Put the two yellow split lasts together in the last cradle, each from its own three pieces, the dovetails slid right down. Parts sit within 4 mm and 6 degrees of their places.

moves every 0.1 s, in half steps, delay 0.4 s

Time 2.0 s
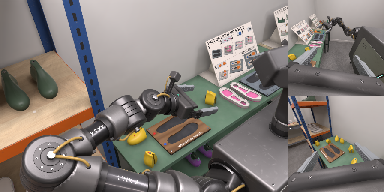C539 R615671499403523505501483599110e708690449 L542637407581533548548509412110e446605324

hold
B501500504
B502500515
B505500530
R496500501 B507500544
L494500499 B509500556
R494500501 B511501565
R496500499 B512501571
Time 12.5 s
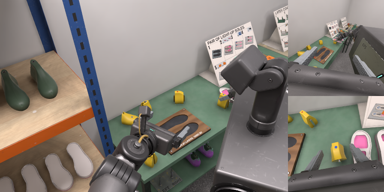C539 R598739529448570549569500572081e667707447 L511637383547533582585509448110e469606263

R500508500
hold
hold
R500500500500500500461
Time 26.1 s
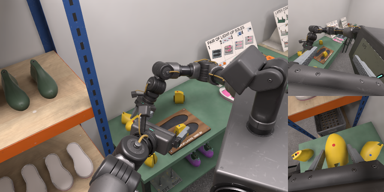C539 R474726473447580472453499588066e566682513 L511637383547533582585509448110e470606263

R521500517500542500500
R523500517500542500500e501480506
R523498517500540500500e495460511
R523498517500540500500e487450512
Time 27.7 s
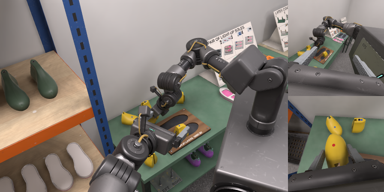C539 R492726487451580535559501581066e554654513 L511637383547533582585509448110e469605263

R528498514500544500500e442446445
R530498514500542500500e448448443
R530498512500542498500e454450444
R530498512500542498500e460456447
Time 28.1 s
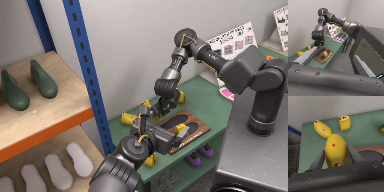C539 R498726490463580547579500562066e540638505 L511637383547533582585509448110e469605263

R528498510500542498500e470472460
R530498510500542500500e480486474
R530500512500542500500e482484474
R530500512500542500500e485482476
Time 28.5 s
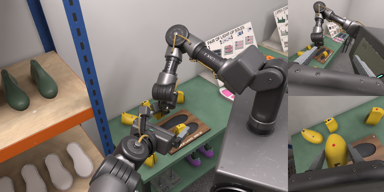C539 R503726493478580556593500537066e531627495 L511637383547533582585509448110e469606263

R528498510500540500500e492490487
R529498508500540500500e497498496
R529498508500540500500
R530498510500542498500
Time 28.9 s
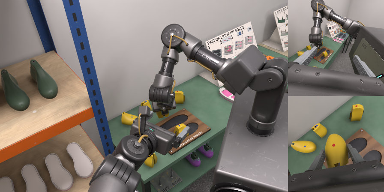C539 R509726495495580560600500509066e526623488 L511637383547533582585509448110e469605263

R528498510500542500500
R529500508500542500500
R529500506500540500500
R529498508500540500500
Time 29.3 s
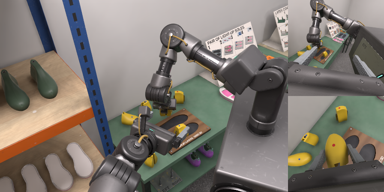C539 R515726497511580559598500481066e525622487 L511637383547533582585509448110e469605263

R527498508500540500500
R529500508500542500500
R527500506500542500500
R527498506500542498500
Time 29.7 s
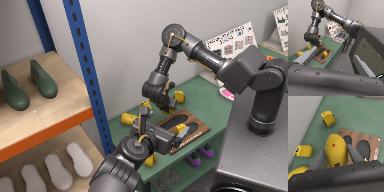C539 R520726499527580553589500454066e527623489 L511637383547533582585509448110e469605263

R527498504500540498500e514504514
R527502504500540500500e514506514
R523518505502534500500
R517540504500526500500
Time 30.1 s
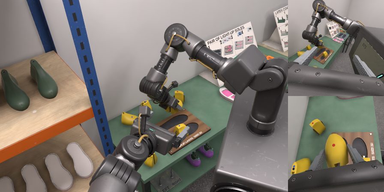C539 R526726501541580543572500431066e529625493 L511637383547533582585509448110e469605263

R510568503500516500500
R504586499
R500576500
R500550498
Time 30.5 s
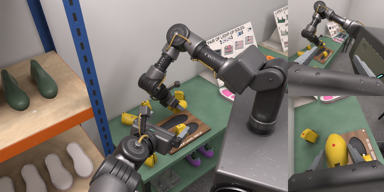C539 R531728502551580531553500415066e532626496 L511637383547533582585509448110e469605263

R500524498
hold
hold
hold
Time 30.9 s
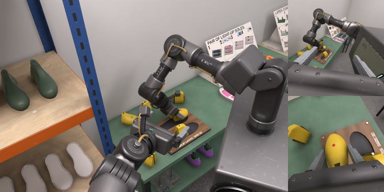C539 R531743502553580529548499412066e530639497 L511637383547533582585508448110e469605263

hold
R500504500
R500512500
R500518500
R498518500
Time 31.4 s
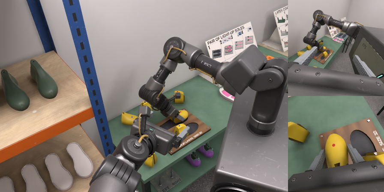C539 R531745502552580529549500413066e529641497 L511637383547533582585509448110e469605263

R500514500
R500510500
hold
hold
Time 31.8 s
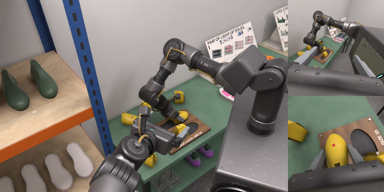C539 R531747502553580529549499413066e529643496 L511637383547533582585509448110e469605263

hold
hold
R500500500500500500514
R500500500500502500508
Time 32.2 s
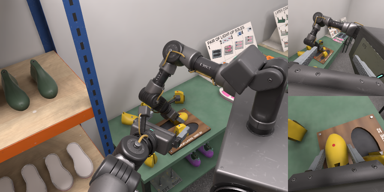C539 R531749502553580529549500413066e528645496 L511637383547533582585509448110e469605263

hold
R500500500500500500500
hold
hold
hold
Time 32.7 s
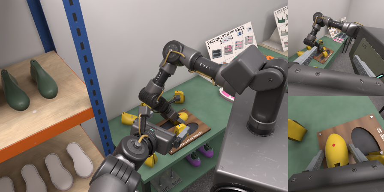C539 R531749502553580529548500412080e528645496 L511637383547533582585509448110e469605263

hold
R500484500e500482498
R500462500
R500428500
R500406500
R485402506498498502500
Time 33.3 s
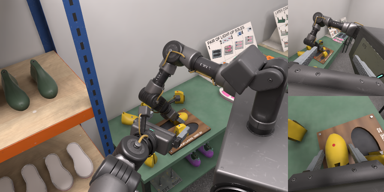C539 R531749502553580529548500412074e528645496 L511637383547533582585509448110e469605263

R466416517497496505505
R434448531495492509500e498456484
R407476545493488511500e481480476
R390494551492486513500e470500472
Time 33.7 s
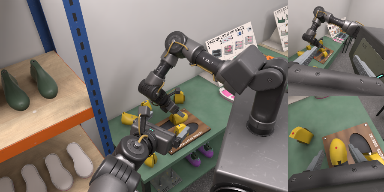C539 R531735502552580529549500413074e531635497 L511637383547533582585509448110e469605263

R384500554490486515500e466514472
R384502554490484515500
R386504554490484515500
R396514548492486515500
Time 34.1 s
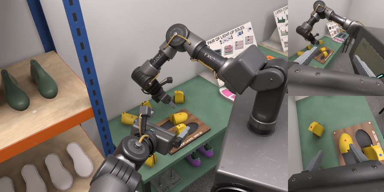C539 R517725509545585528554499416079e531626495 L511637383547533582585509448110e469605263

R413524540494488513500
R443532526497492508500
R472532514499494504500
R491522505
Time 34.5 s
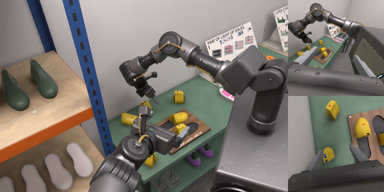C539 R495726519534591525562499421079e523630488 L511637383547533582585509448110e470606263

hold
hold
hold
hold
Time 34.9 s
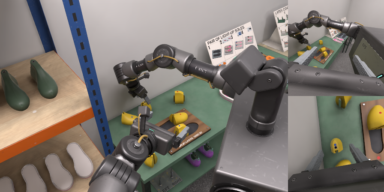C539 R484731523529593524566499425079e517641483 L511637383547533582585509448110e470606263

R502514502
R504530501e503532510
R506556503
R505574507
R505578507
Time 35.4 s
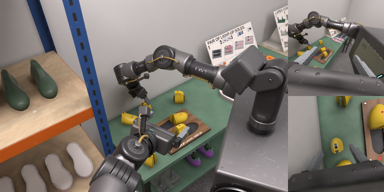C539 R484732523528593525566500425079e517642483 L511637383547533582585509448110e470606263

R505568505500500502500e497562496
R504546501e500544498
R502524502e500524498
R500510500
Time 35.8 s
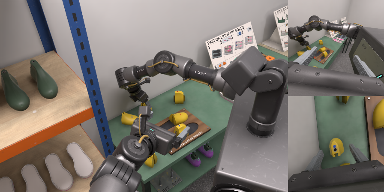C539 R485741524528593525566500425079e517651484 L511637383547533582585509448110e470606263

hold
R500498500
R500498502500500500461
hold
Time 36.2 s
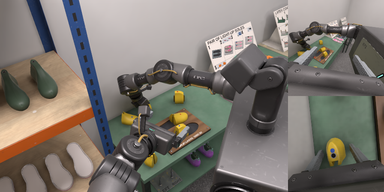C539 R486751525528593525566500425079e516660483 L511637383547533582585509448110e469605263

R500500500
hold
hold
hold
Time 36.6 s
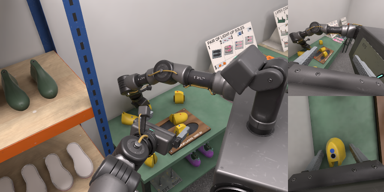C539 R486752525528593525566500425079e516660483 L511637383547533582585509448110e469605263

hold
hold
R500488500
R500470500
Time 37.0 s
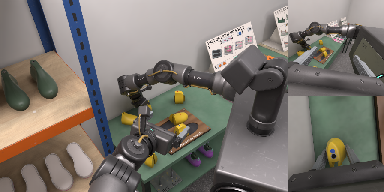C539 R486752525528593525566500425053e516660483 L511637383547533582585509448110e469605263

R500442500
R502418500
R502406498
R502408500
R500430498
R500452500
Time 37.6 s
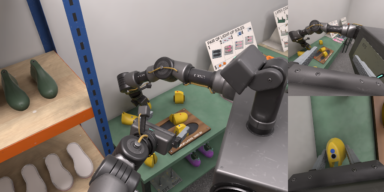C539 R486746525528593525566501425053e517656484 L511637383547533582585508448110e469605263

R502476500
hold
hold
hold
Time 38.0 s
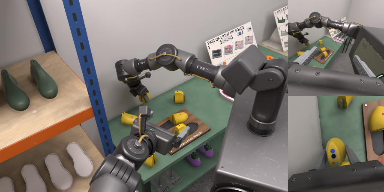C539 R486729525527593525566501425053e520643487 L511637383547533582585509448110e469605263

hold
R502500498500496500500
R503498494500490500500
R508498487500478500500
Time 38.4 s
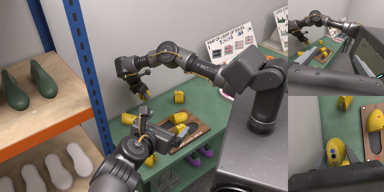C539 R486727525528593525566500425053e520641487 L511637383547533582585509448110e469605263

R511498480500468500500e530464526
R515498476500462500500
R515496476500460500500
R515498474498460500500
R515500474498460500500
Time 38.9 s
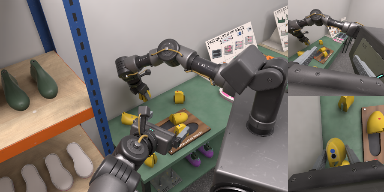C539 R486727524526593527571500429053e522639489 L511637383547533582585509448110e469605263

R515498474500460500500
R513498474500460500500
R513498474500460500500
R515500474498460500500
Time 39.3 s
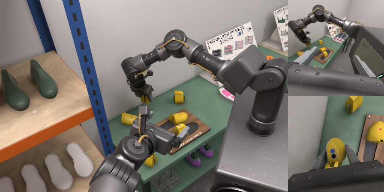C539 R489726519518593533587500451053e529632495 L511637383547533582585509448110e469605263

R515498474500458500500e533498524
R515498474500458500500
R514500472500460500500
R514498472500460500500
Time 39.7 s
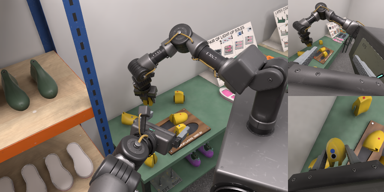C539 R492726514508593536597501476053e535628499 L511637383547533582585509448110e469605263

R512498472500460500500
R512498472500458498500e531512522
R514500472500460500500
R516500472500460500500
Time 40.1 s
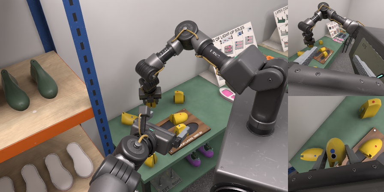C539 R495726509498593537600501504053e542628503 L511637383547533582585509448110e469606263

R514500472500460500500
R514498470500458500500
R514498470498458500500e537518521
R514498470498458500500e541520523
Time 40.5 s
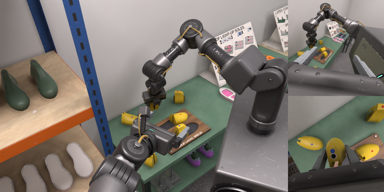C539 R497726503488593535595500532053e548629507 L511637383547533582585509448110e469605263

R514500472500460500500e537516519
R516500472500460500500
R514498470500460500500
R514498468500458500500
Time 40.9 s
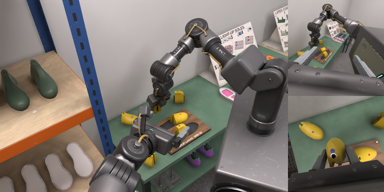C539 R500726498478593530582501557053e554630511 L511637383547533582585509448110e469605263

R516500468500458500500
R516500470498460500500
R516500472498460500500
R516498470500460500500
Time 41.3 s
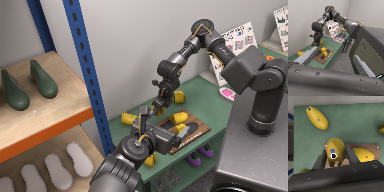C539 R503726492471593523563500577053e561632514 L511637383547533582585509448110e470606263

R518498469500458500500
R516498468500458500500
R516498470500460500500e529506508
R516498468500460500500e525504507
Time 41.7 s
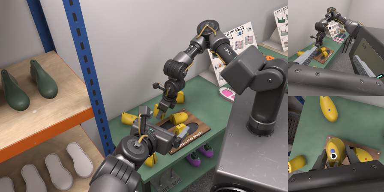C539 R506726486466593514539501592053e567635517 L511637383547533582585509448110e470606263

R518498469498460500500e525506505
R518500467498458500500e527508506
R518498469500460500500
R518500469500460500500
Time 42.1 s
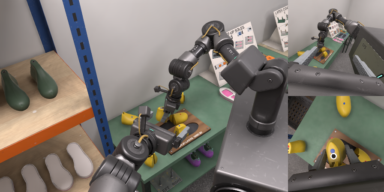C539 R509726480463593504512500599053e573637518 L511637383547533582585509448110e470606263

R518498469500460500500
R520500469498458500500
R520502471498460500500
R521508473500464500500
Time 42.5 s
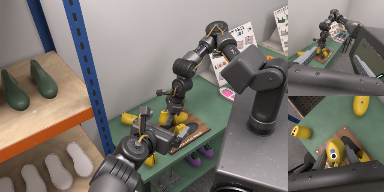C539 R513726474464593494484500599053e577638519 L511637383547533582585509448110e469605263

R520522483500472500500
R519536491500480500500
R516540500
R511532505500496500500
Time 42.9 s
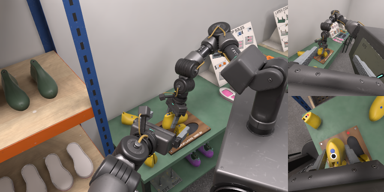C539 R516726468467593484458501591053e580640520 L511637383547533582585509448110e469605263

R506518503
hold
hold
hold
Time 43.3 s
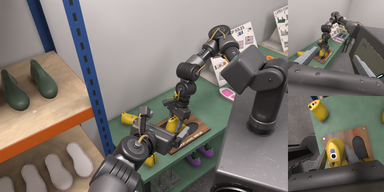C539 R520732466470593479445501583053e582644521 L511637383547533582585509448110e469605263

hold
R500506502
R501514504500498502500e500502500
R503520504
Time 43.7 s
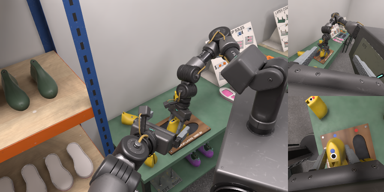C539 R521734466470593479444501583053e582646521 L511637383547533582585509448110e469605263

R500524502
R502540500
R500552500
R500552500
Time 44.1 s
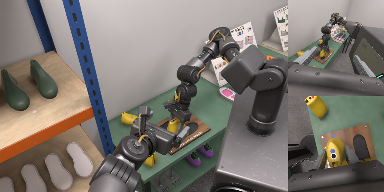C539 R521736467470593479444501583053e582646521 L511637383547533582585509448110e469605263

R500542500
R502528498
R502518498
hold
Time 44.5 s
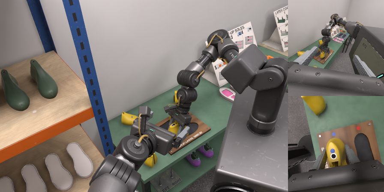C539 R521743467469593479444500583053e581650521 L511637383547533582585509448110e469605263

hold
hold
hold
R500504500500500500515
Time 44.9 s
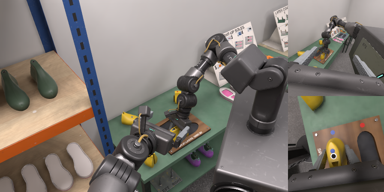C539 R521750467469593479444500583053e580655521 L511637383547533582585509448110e469605263

R500504500500500500508
hold
hold
hold
hold
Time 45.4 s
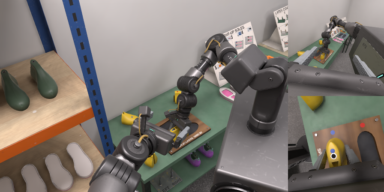C539 R521750467469593479444500583053e580655521 L511637383547533582585509448110e469605263

hold
hold
hold
R500484500
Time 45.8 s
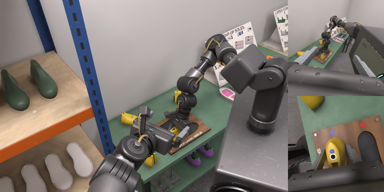C539 R521750467469593479444500583061e580655521 L511637383547533582585509448110e469605263

R500466500
R500436500
R500414500e512448500
R493406505500504500500e512442498
R482412513498508502532e516450498
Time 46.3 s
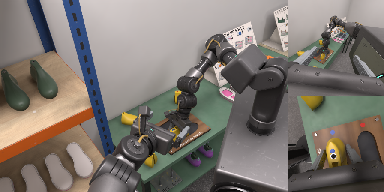C539 R521750467469593479444500583061e580654521 L511637383547533582585509448110e469605263

R461436525495516507500e518472500
R441462538494524513500e510490499
R424486551492530515500
R417496556492534517500
